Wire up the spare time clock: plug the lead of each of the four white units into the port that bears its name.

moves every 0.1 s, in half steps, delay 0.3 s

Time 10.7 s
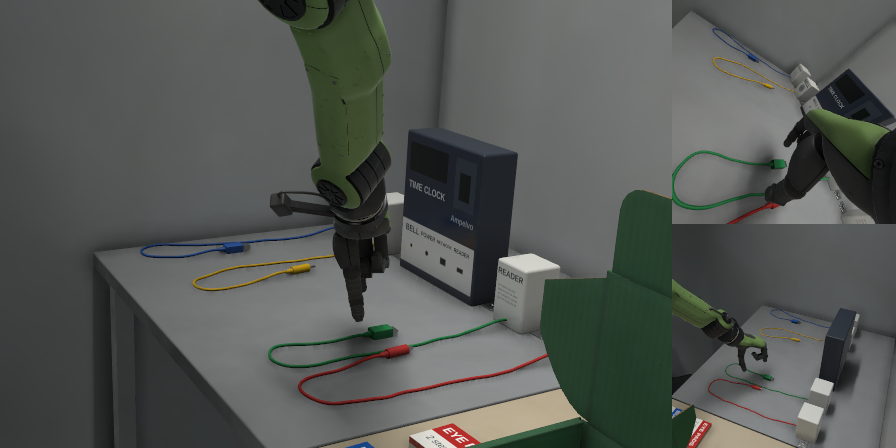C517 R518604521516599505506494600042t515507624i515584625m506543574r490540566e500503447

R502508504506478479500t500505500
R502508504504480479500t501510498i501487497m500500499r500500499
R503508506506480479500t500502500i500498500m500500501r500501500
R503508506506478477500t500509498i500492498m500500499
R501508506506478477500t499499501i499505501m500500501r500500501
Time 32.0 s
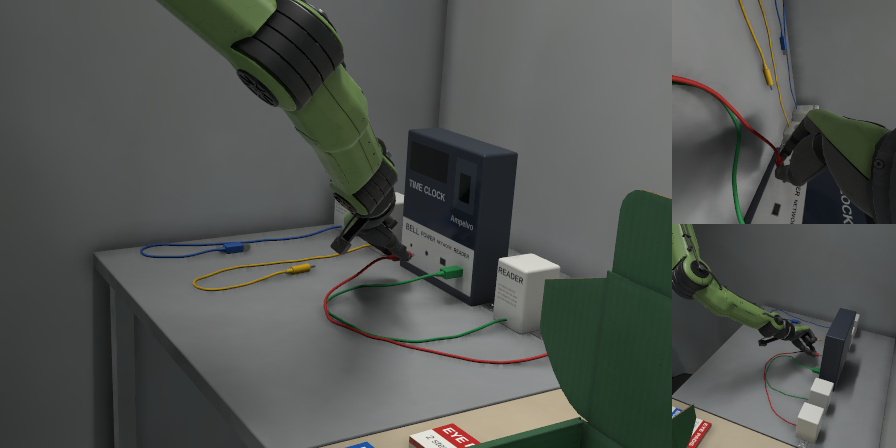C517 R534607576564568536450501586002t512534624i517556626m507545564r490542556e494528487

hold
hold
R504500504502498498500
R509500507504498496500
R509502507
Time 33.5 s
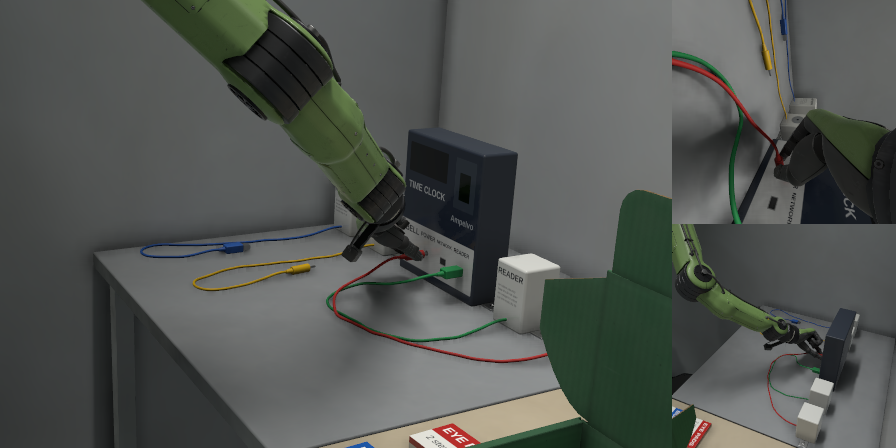C517 R538608579567564538450500587002t514534624i516556626m507545564r490542556e492531490

R506500501500500498500t501519493i502481492
R508500503
R508502503
R510502503502500500500t501518494
hold
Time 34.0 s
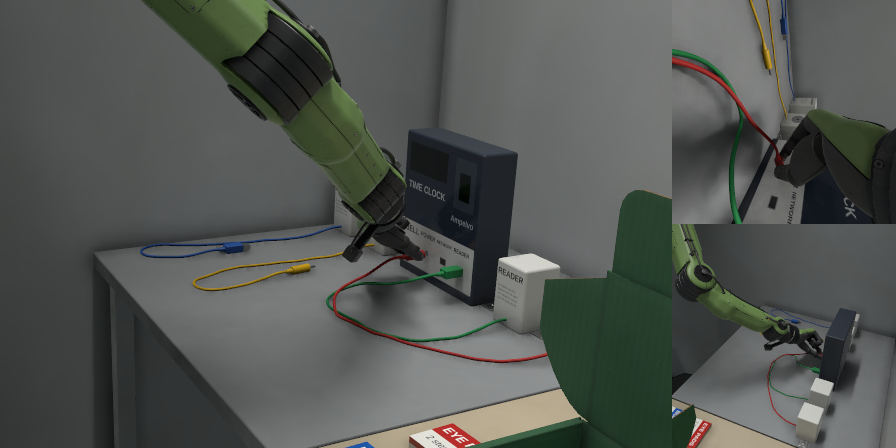C517 R538608579567564538450500587001t514534624i516556626m507545563r490543556e492531490

hold
hold
R504498500498500500500
R500500498t501514496i503486495
R500500498t500505499i501495499
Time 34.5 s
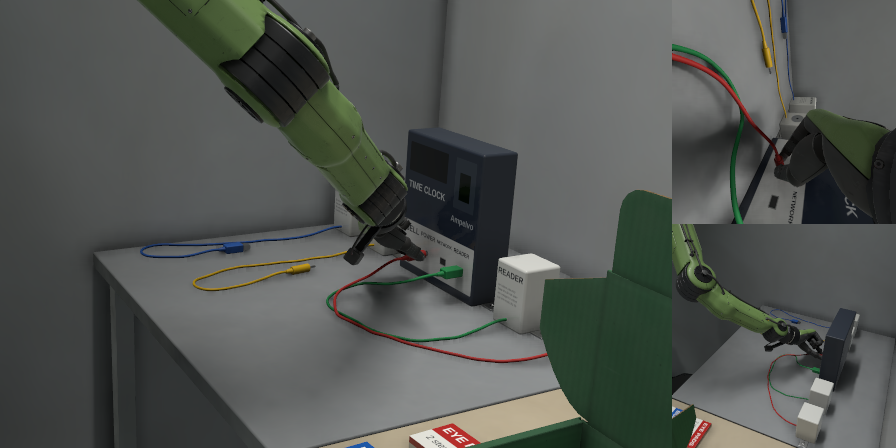C517 R538608579567563539450499587001t514534624i516556626m507545563r490543555e491532491

Rt501500500i500501500
Rt501498500i499502500
Rt500497499i499503499
Rt500496499i499504499
Rt501494500i499508499m500498503r500498504
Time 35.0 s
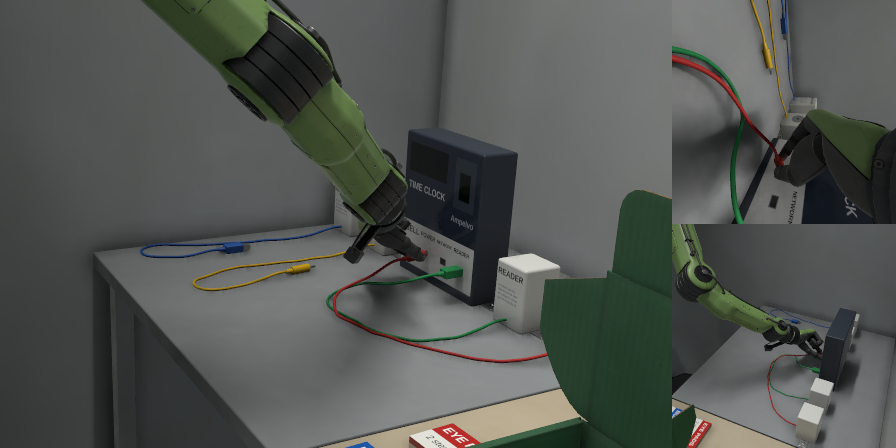C517 R538608579567564539450499587004t514532625i516558626m507545563r490543555e492531490

Rt501498501i499506500m500497505r500499505
Rm500499508r500500506
Rr500499506
Ri500499500m500500504
Rm500500502r500499503
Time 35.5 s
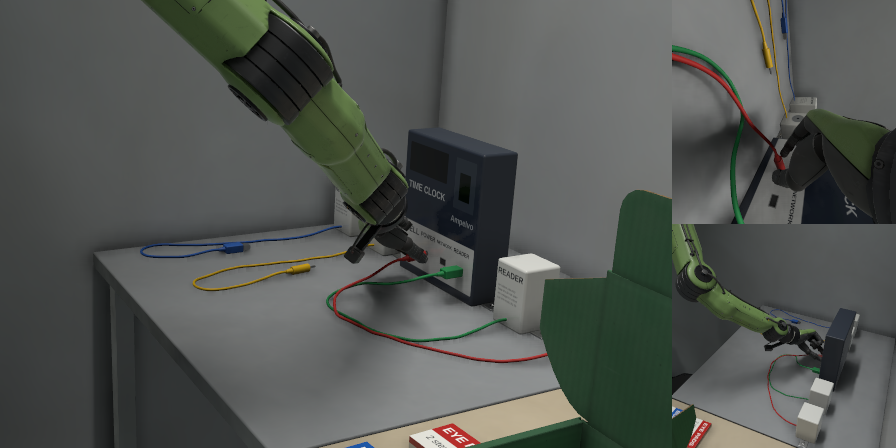C517 R538608579567564539450499587011t514528625i515566625m507542568r490542561e492531490

Rm500500502
hold
Rm499501502
hold
R498502496498500500500
R493504495
R493504495
hold
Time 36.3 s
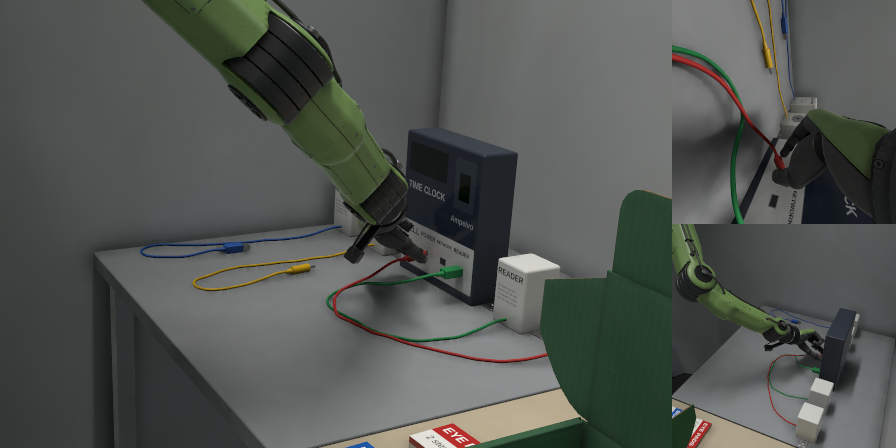C517 R538608579567564539450500587011t514528625i515565626m506543574r490541566e492531490

hold
Rt501506500i501495500
Rt501507500
Rt500507500i500494500
Rt500506500i500494500
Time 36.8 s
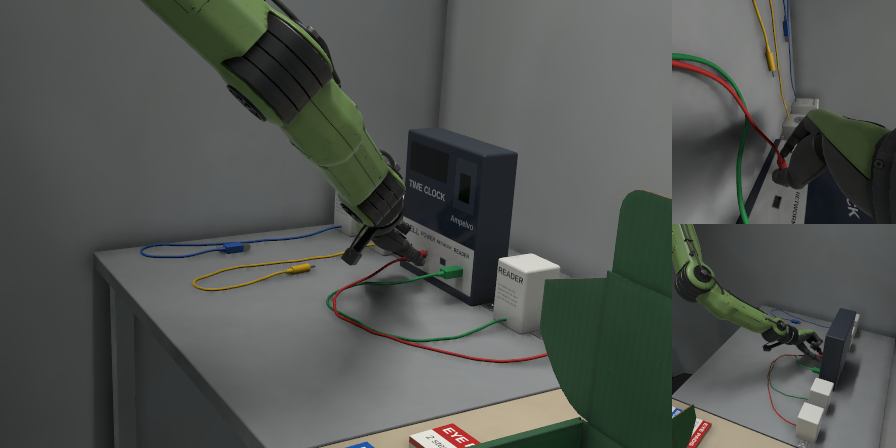C517 R538609578566564538450500587010t515529625i515565626m506543574r490541566e492531490

Rt500502499i500497500
Rt501516494i502485494m500500499r500500499
Rt503530486i505472486m500500497r500500497
Rt505539479i508464478
Rm500500497r500500497
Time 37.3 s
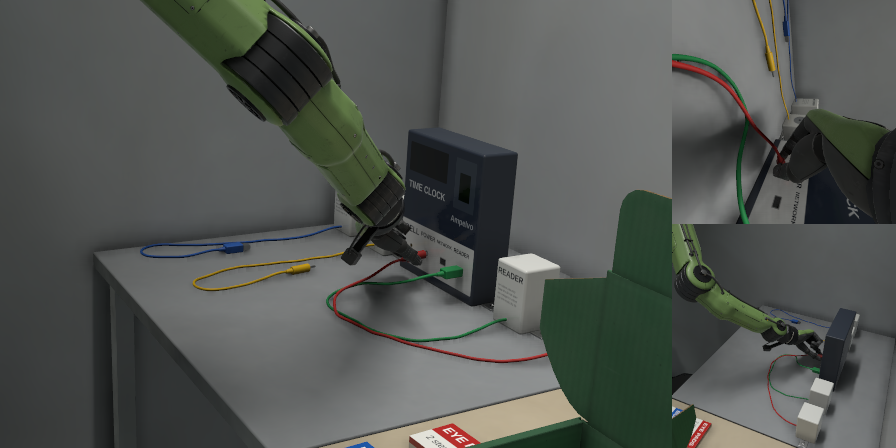C517 R537609578566564538450500587002t515535625i516559626m506544574r490541565e492531490

R500498502m500500497r500500497
R502498504t505534482i506467481m500500497
R505498506502500498500t504527488i505474487m500500497r500500497
R509498507t503525489i504475488m500500497
R511498507502502498500t503529487i505472486m500500497r500501497
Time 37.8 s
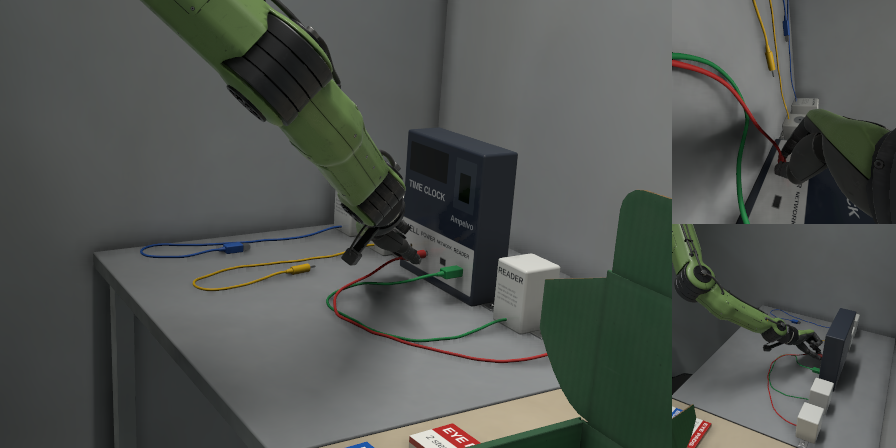C517 R538609578567564538450500587000t515537624i516558625m506544569r490541560e492531490

R515498507t503532484i506468483m500500497
R517498506502502498500t502535482i506465480m500500497
R519498506t501537481i507464479r500501499
R521498504t502537480m500501498
R518498502r500501499
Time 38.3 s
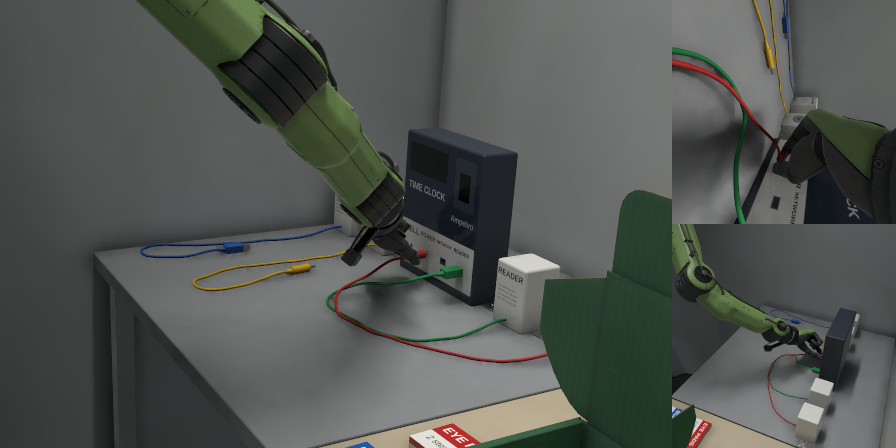C517 R538609579567563539451499587000t519538624i516558625m506544565r490542557e491532491

R514500501
R512500499t500528487i505471486
R508500497498500500500t499510497i501490497
R506500497t500499500i500501500
Rt500498500i500502500
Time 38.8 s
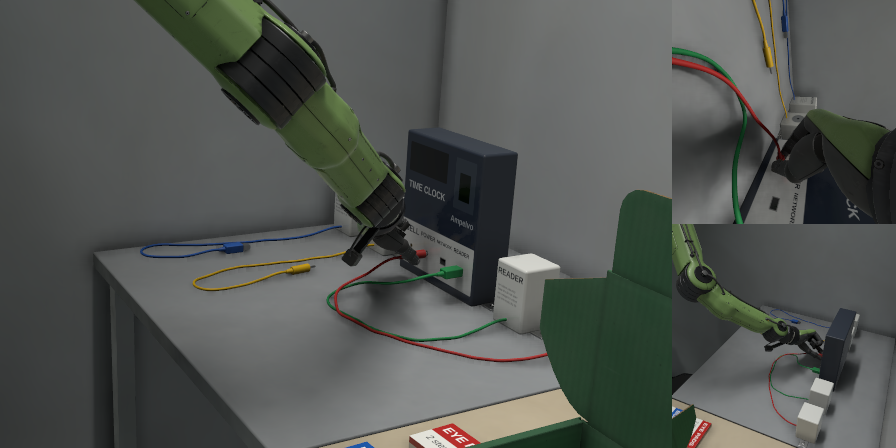C517 R538609580567563539451499587000t520538624i516558625m506545563r490543556e491533491

R504498500t500501500i500499500
R500488496498498500500t500499500i500499500
R495478492494498503500t499494499i500504499m500499501r500499501
R491474491492498505500t496491500i499506499m500501504r500499505
R485474491492496505500t496493500m500500505r500499506
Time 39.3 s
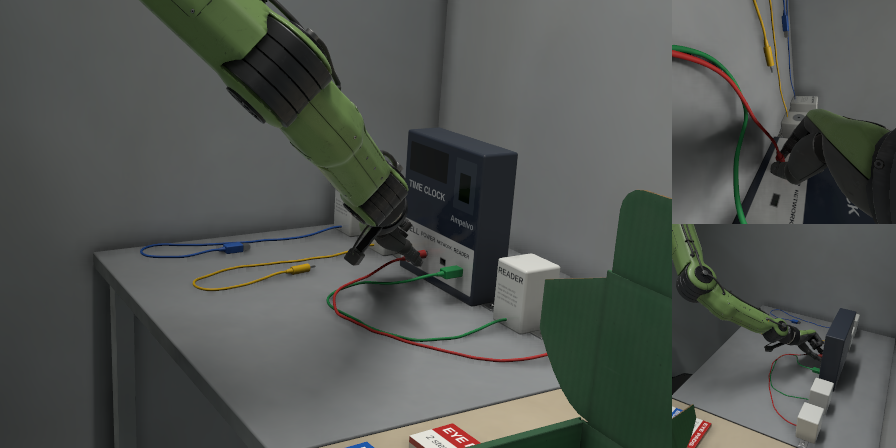C517 R539608579567564538450500587002t521536625i516561626m506545563r490543556e492531490

R485478493494496505500t496497500i499501500m500497506r500499505
R485484495494498503500t498500500m500499506r500499505
Rm500501504r500499504
Rm500501504
hold
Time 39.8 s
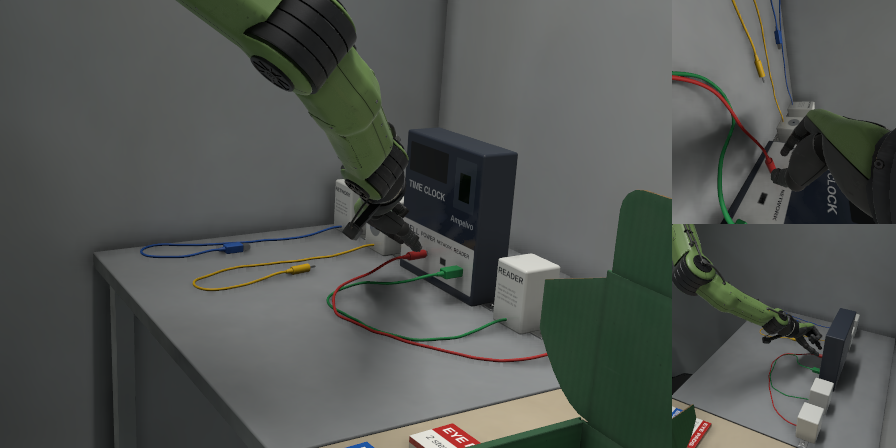C517 R535602577563569536448504585012t516528624i515566625m506543570r490541563e498521487

Rr500500501
R500502500m500500501
R502512498504500500500
R502524496506500499500
R502528496506500497500
R500524498504502498500
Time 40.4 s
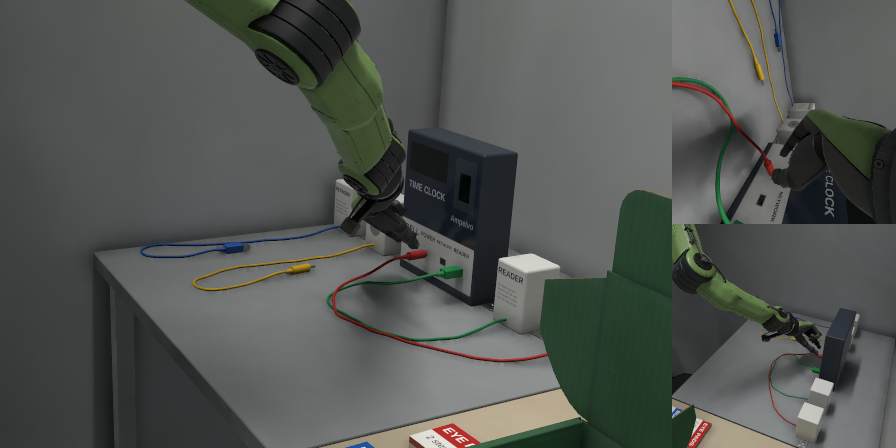C517 R535602577563569535448504585011t516528624i515566625m506544574r490540566e498521487

hold
hold
R500500500
Rt499504500i500495500
hold
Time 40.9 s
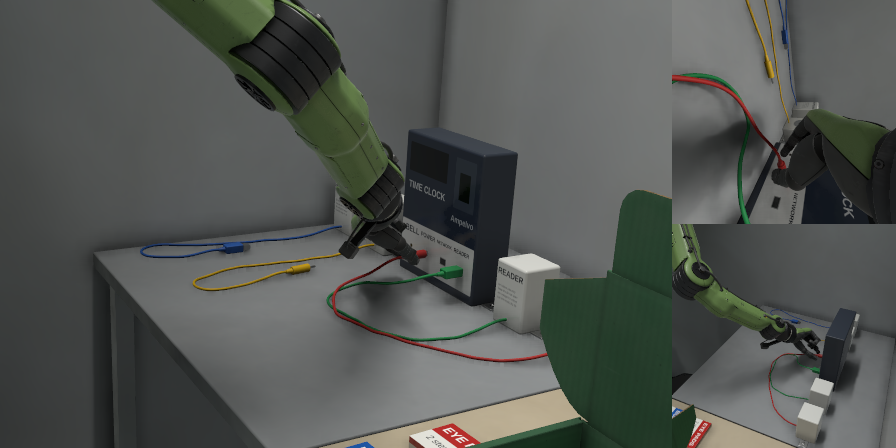C517 R536608576564567537449501586011t516528624i515566625m506544574r490540566e494528487

Rt500504500i501495500
Rt500504500i501495500
Rt500504500i500496500
Rt500504500i500497500
Rt500503499i500495499
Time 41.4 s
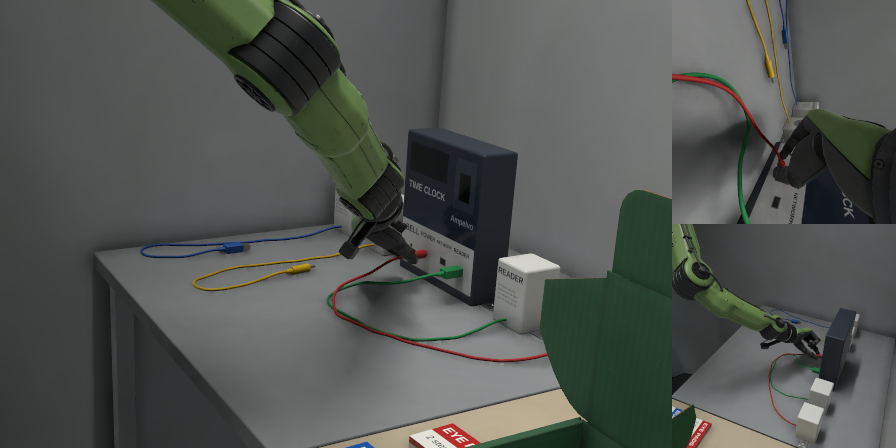C517 R536608576565567537449501586004t515532624i516560626m506544574r490540566e494528487

Rt500505498i501493497m500500498r500500498
R500500502t500506498i501492497m500500497r500500497
R501502506502500498500i501494498m500500497r500500497
R501504508t501507498i501493498m500500497r500500497
R505502510502502498500t501506499i501495499m500500497r500500497
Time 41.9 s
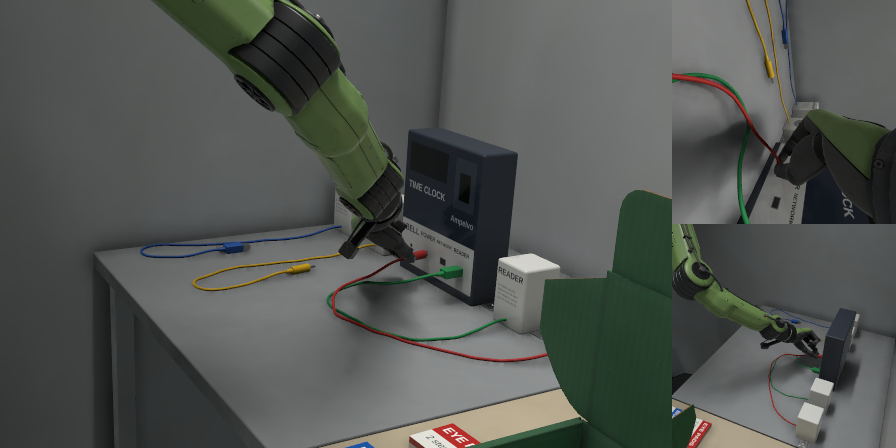C517 R536608576565567537449501586000t515537624i516555625m506544573r490540565e494528487

R509500509502502498500m500500497
R511500507r500501499
R515500507502500498500
R517500508
R519498508502502498500r500500499
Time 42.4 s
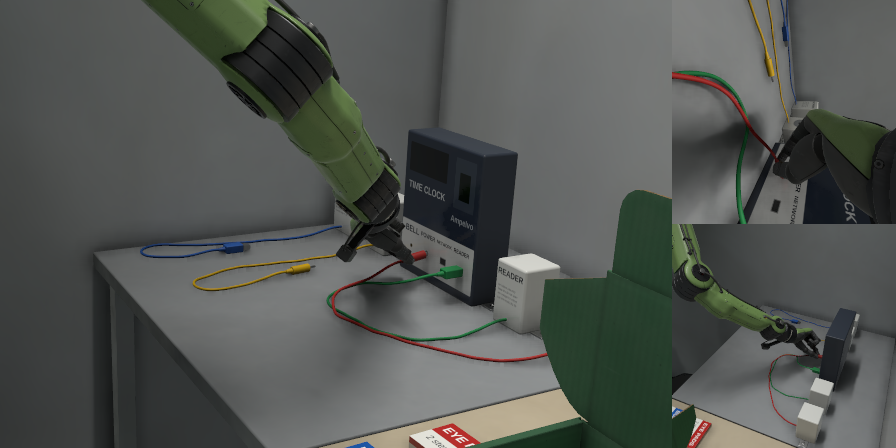C517 R535608578566565538450501586000t518537624i517553625m506544568r490540561e492530488

R523498510502502498500m500500499
Rt497505498i500497499m500500498r500501498
Rt496504498
Ri499498499
R514500503t494506498i500495498
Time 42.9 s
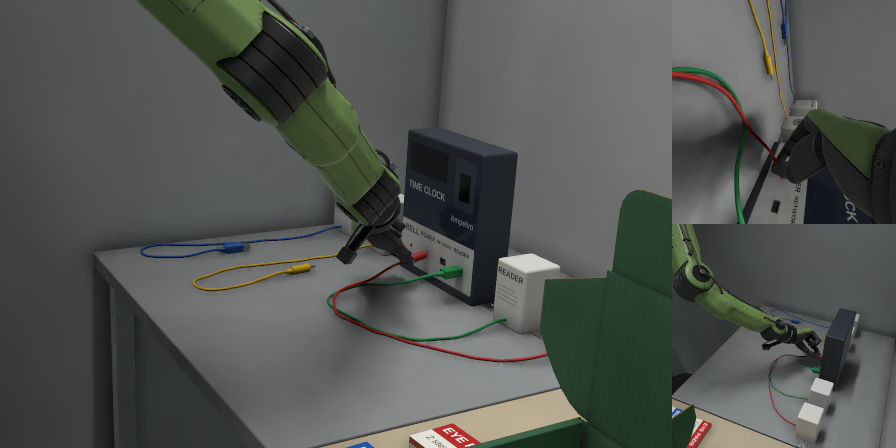C517 R536608578566564539450499587000t520537624i517553625m506544567r490542559e491532490

R506500501t496502500i501497499
R502500500498498500500t499499501i501499500
R500500498t499498501i501501500
Rt498496500i500502500
R500492498498500500500t498498500i500500499
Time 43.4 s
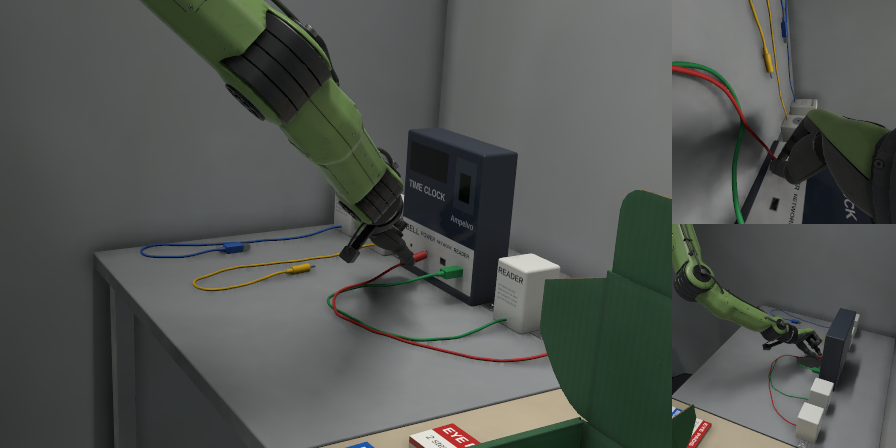C517 R537608578566564538450500587000t524537624i517555625m506544566r490542558e492531489

R498476496494498503500t499498500i500501500
R495468494492496503500t497495500i499508500m500500502r500499503
R491470495492496505500t495495500m500500505r500499505
R490480497494498505500t495496500m500500505r500499505
Rt496498500i499503500m500500505r500499504
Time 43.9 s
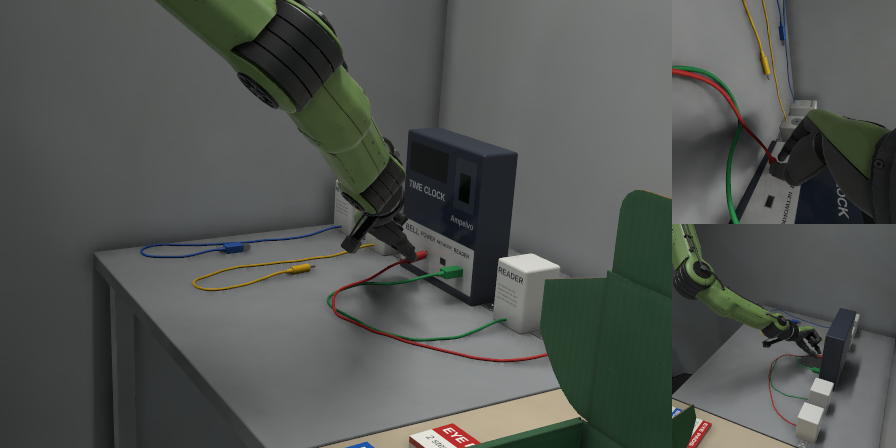C517 R536604577565567537449503586003t521533624i517559625m506544566r490542559e496525488

R498498500r500499503
hold
Rm500500501
R502508500502500498500
R504524498506502497500m500500501
R502534498506502497500
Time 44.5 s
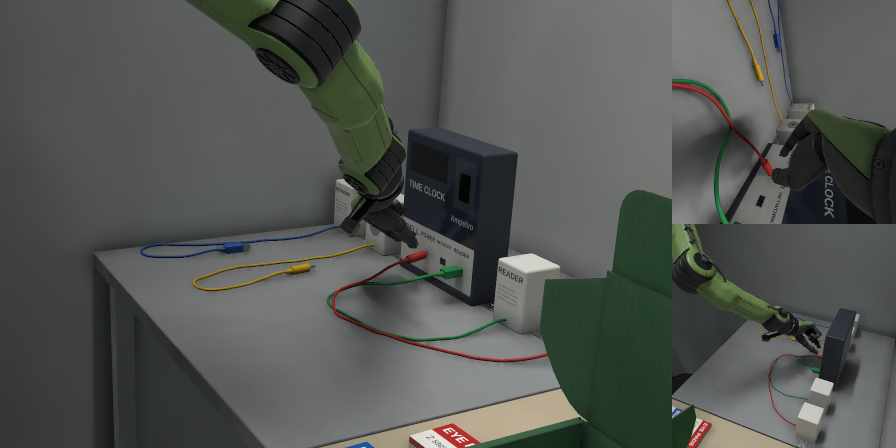C517 R535602577563569536448504585011t516529624i516565625m507544573r490540566e498521487

R500536500506502497500
R498526502504502498500
R498512500
hold
hold
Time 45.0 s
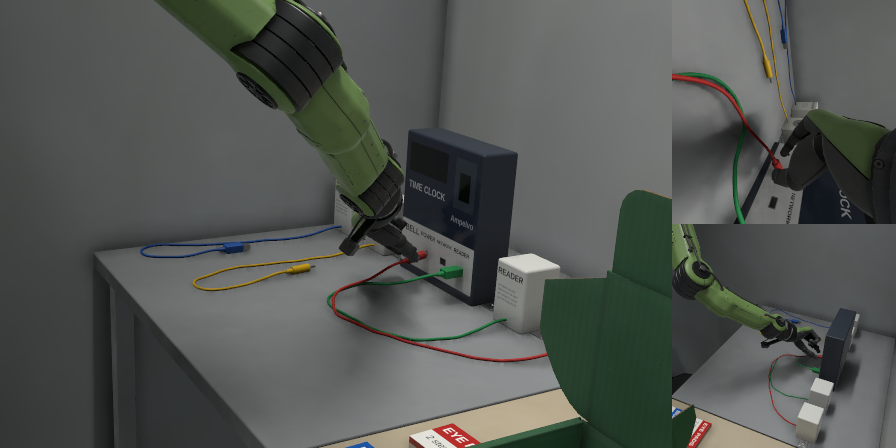C517 R536609577565566538449501586011t516529624i515566625m507543574r490540566e492530488

Rt500504500i500497500
hold
Rt499504500i500497500
Rt499503500i500497500
Rt499503500i500496500
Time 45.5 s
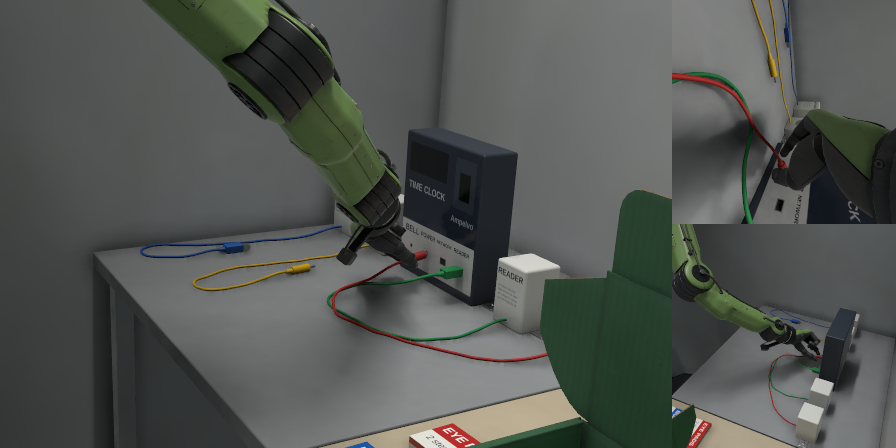C517 R535609577565566538449501586007t516531624i516564625m507543574r490540566e492530488

Rt500503500
Rt500503500i500496500
Rt501503499i501496499
Rt502515494i503485494m500500498r500500498
Rt503525490i505476489m500500497r500500497
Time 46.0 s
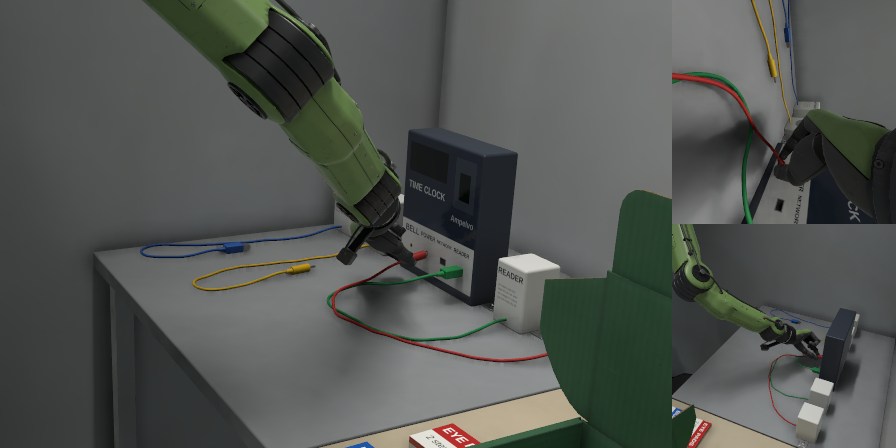C517 R535609577565566538449501586000t515536624i516559625m507544574r490540566e492530488

R500498502m500500497r500500497
R502496504502500500500t503525489i505476488m500500497r500500497
R505494506t503523490i505478489m500500497r500500497
R509494507t502517493i503483493m500500497r500500497
R509496507502500498500t501509496i502491496m500500497r500500497
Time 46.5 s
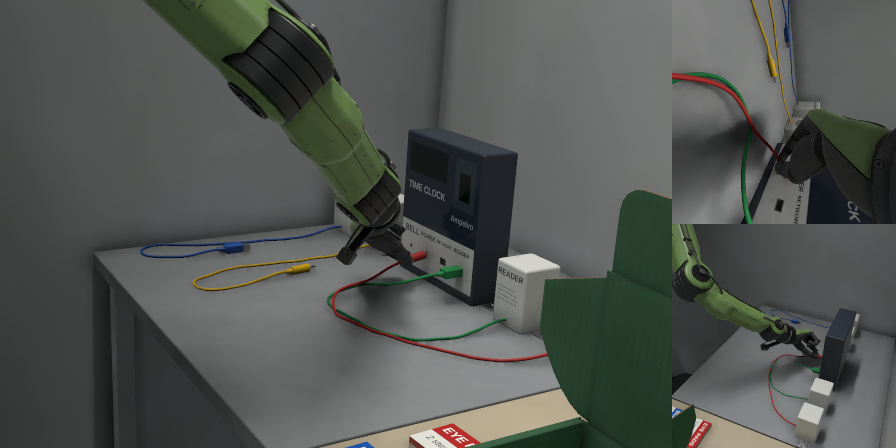C517 R535609577565566538449501586000t516541623i517553624m507544571r490540562e492530488

R509500505t500496502i499505502m500500506r500500506
R508502503502502498500t500502500i498499500m500500505r500500506
R510502503i499498499m500500502r500501502
R509500505t500504499i500496499m500500497
R509502505502502498500t501504499r500500497
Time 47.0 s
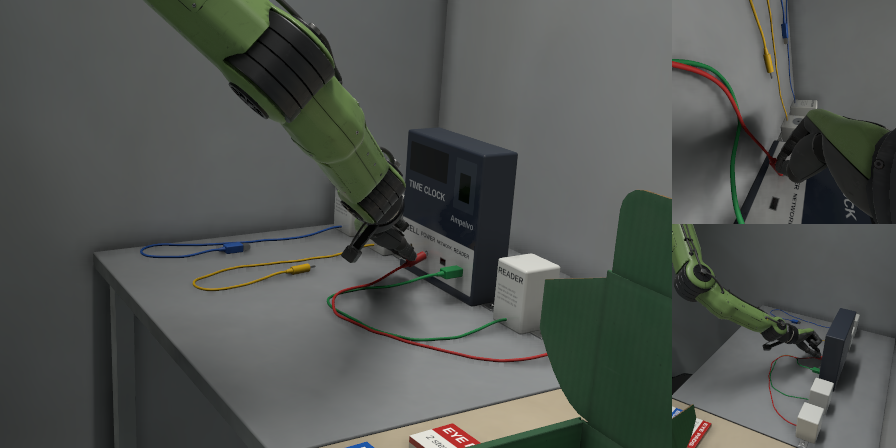C517 R537608578566564539450500586000t515542623i517554625m507543572r490540564e492531490

R508502503m500500497r500500497
Rt501503499m500500497
R502502500500500500500t500501500i500498499r500501498
R498502498i500499499
R494502497498500502500t500499500i500501500m500500501r500500501
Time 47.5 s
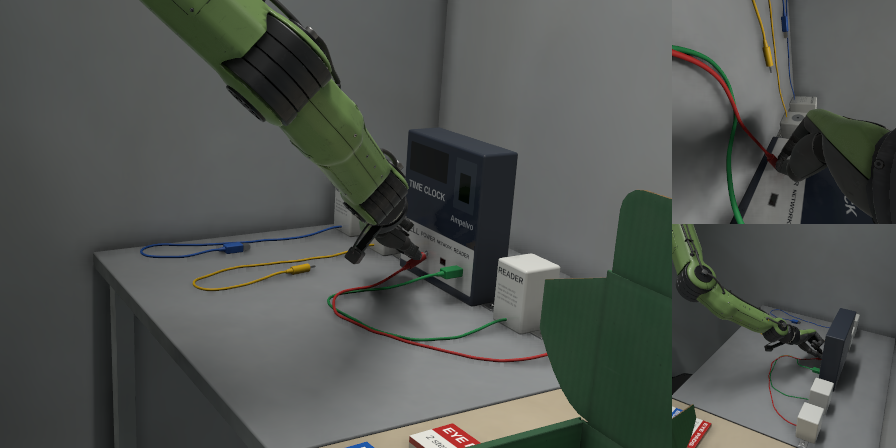C517 R539608579567563539451500587000t515542623i516554625m507544568r490541560e492531491

R489502495498498502500t500494501i499504501m500500502r500499503
R489500495498498502500t501489501i499508501m499500505r500499505
R494500497t501489501i499509501m499500505r500499505
R496490496498500500500t500492500i499507500m500499504
R495476494494498503500t500496500m500500502
R493468495492496503500
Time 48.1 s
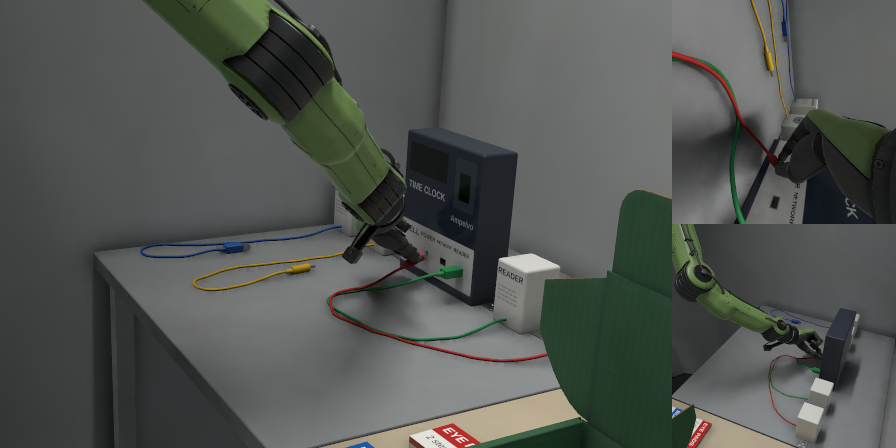C517 R537608578566565538450500586003t515534624i516560625m506544571r490540564e492530489

R489470495492496505500
R490480497494498505500
R494490499
hold
hold
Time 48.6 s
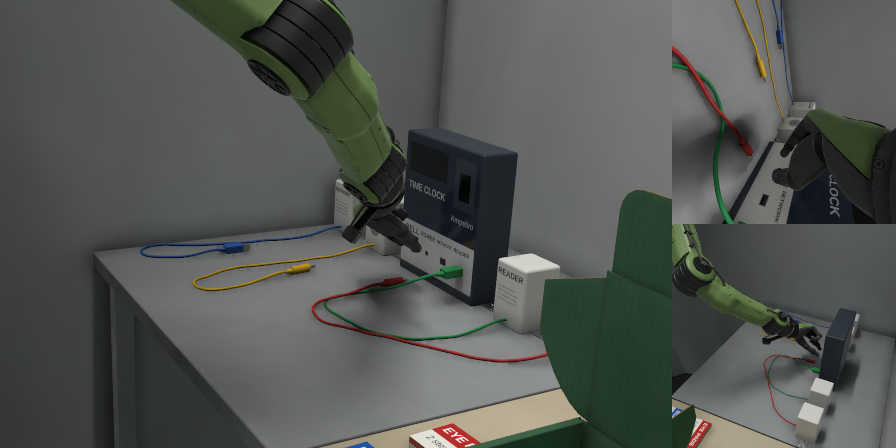C517 R536603577564568536448503585011t515529624i515565625m506544574r490540566e497522487

hold
R498510496504496500500t500498500i500502500
R495520490506492501500
R491528487510490503500
R486532483512488503500
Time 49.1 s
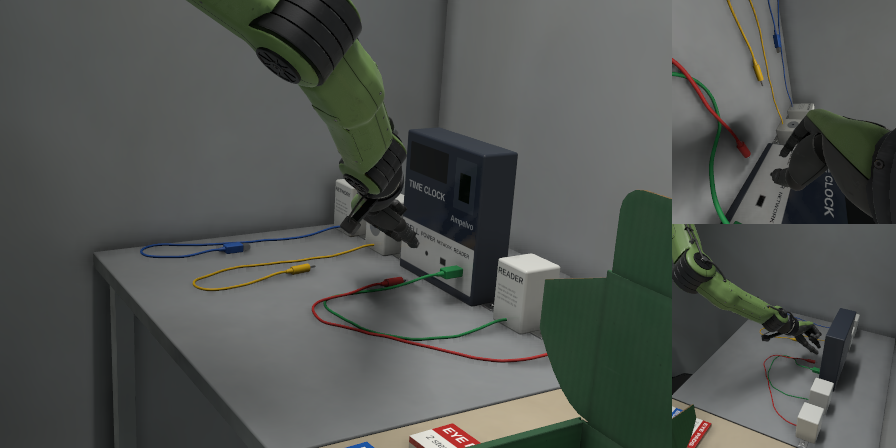C517 R535602577562569537447503585011t515528624i515565625m506544574r490540566e498521487

R482534482514488503500
R484534484516488498500
R491534491514494495500
R498534498509500491500
R500528502505502491500
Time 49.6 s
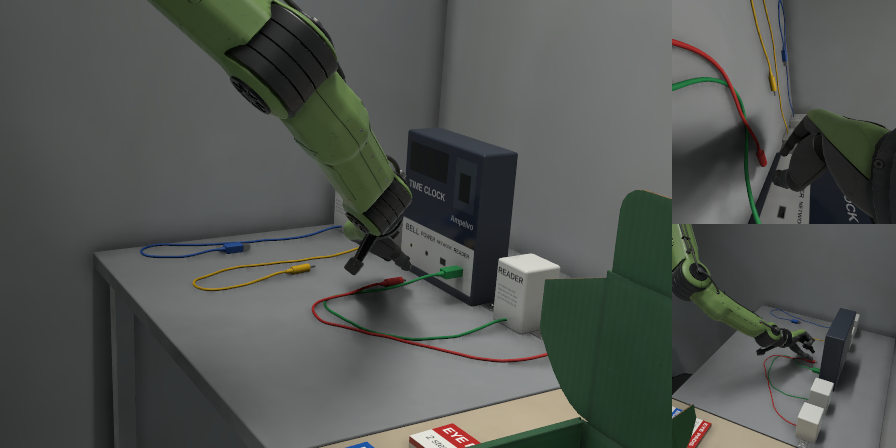C517 R531611573557564552438492578013t515527624i515567625m506544574r490540566e491531486

R498520502504502496500t500505500i500496500
R498510500t500506500i500495500
R500506500502500498500i500495500
Rt500505500i500495500
R500502500t500504500i500495500
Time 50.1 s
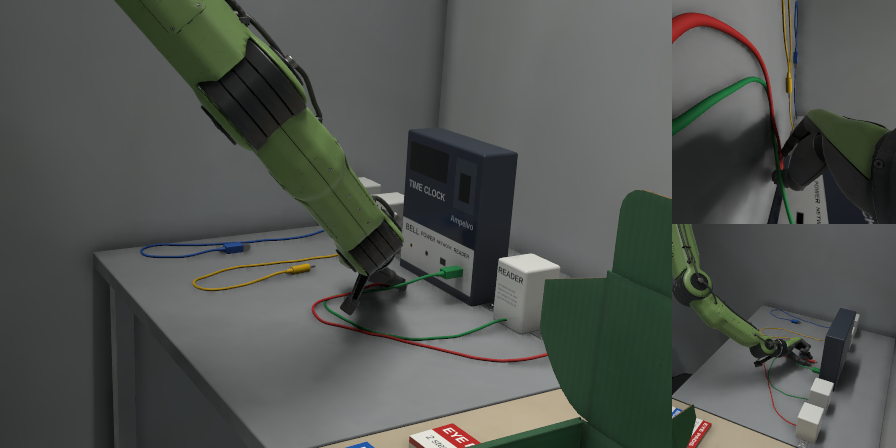C517 R531617573560558555438491578010t515529624i515565626m506544574r490540566e486538489

R500502500t501504500i501494500
Rt501501500i500498500
R500502500t502509497i502490496m500500499r500500499
Rt503518493i503482492m500500497r500500497
Rt504524490i504477489
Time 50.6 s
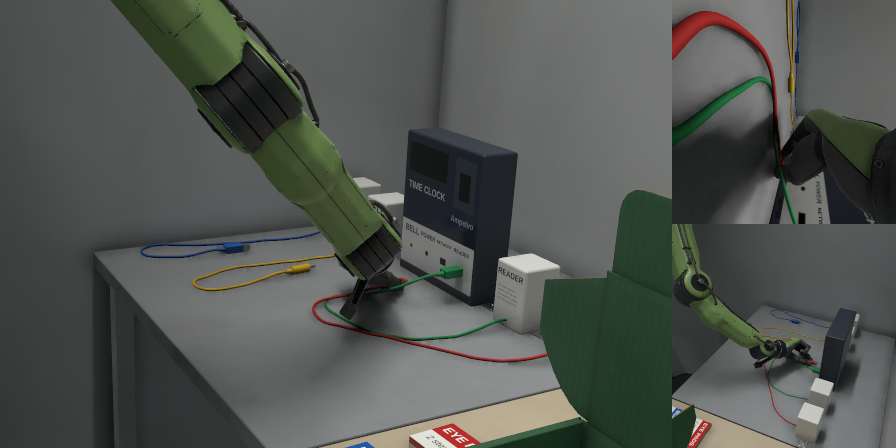C517 R531618573561557555438491578002t514534625i516559626m506544574r490540566e485539490

R500500500500500500500i504478490m500500497r500500497
R498498498t504522491m500500497r500500497
R495490490496496502500t505520492i502480491m500500497r500500497
R493478487494492505500t504519493i501481492m500500497r500500497
R487468487493490507500t504512496i499487495m500500497r500501497
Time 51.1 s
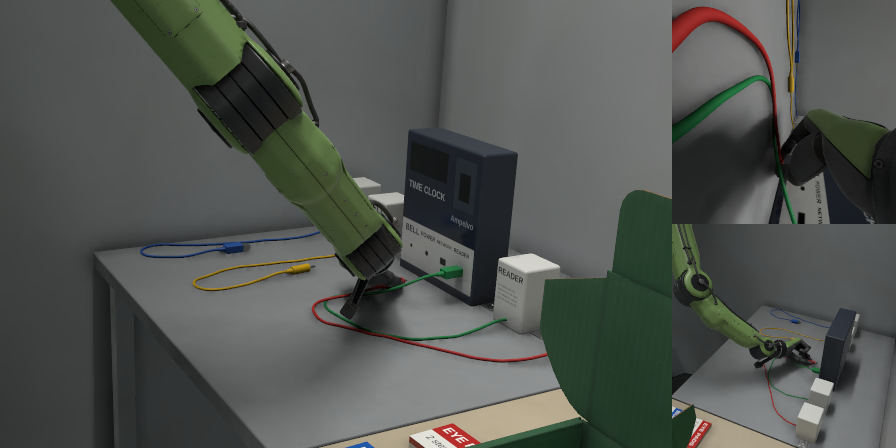C517 R531617573561557555438491578000t514536624i518557625m506544570r490540562e485539490

R477464494491490507500t504507498i499492497m500500497
R475460509486494503500i501493498m500500497r500501498
R472458523484498502500t502508498m500500497r499501499
R464460526484500502500t500508498m500501498
R458460522484502500500r500502499
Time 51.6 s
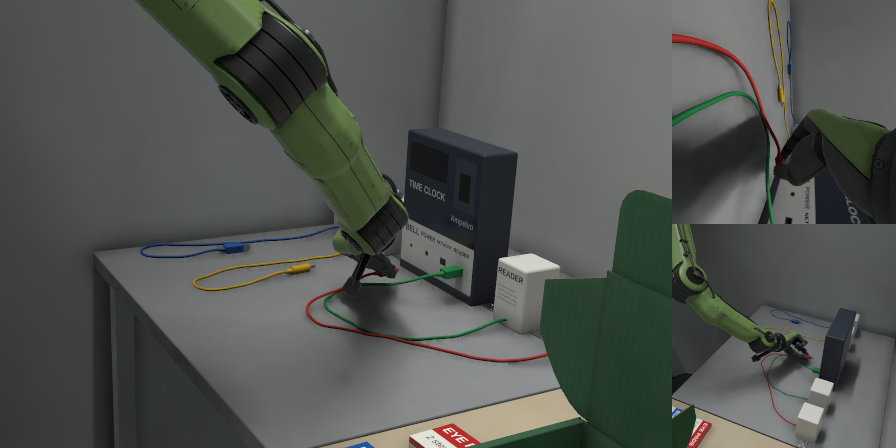C517 R527611571554564555433493574001t516535624i516558625m506544566r490541558e490531484

R453462517484502500500
R451464511486502499500
R458472506488502499500
R470482501492502501500
R484492500
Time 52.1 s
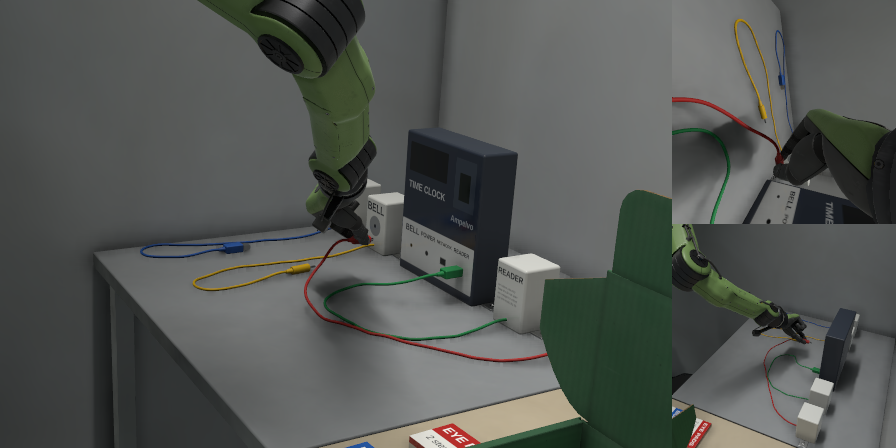C517 R515600577555572543434506575001t515535624i516558626m506545563r490543556e500515484

hold
hold
hold
hold
B499500498
B497500492
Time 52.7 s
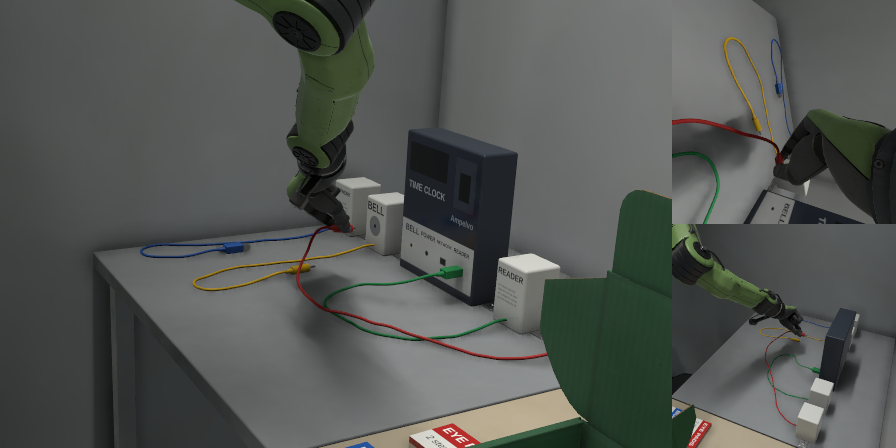C517 R511597577555574540434508575001t515535624i516558626m506545563r490543556e502512484

B497500489
hold
hold
hold
hold
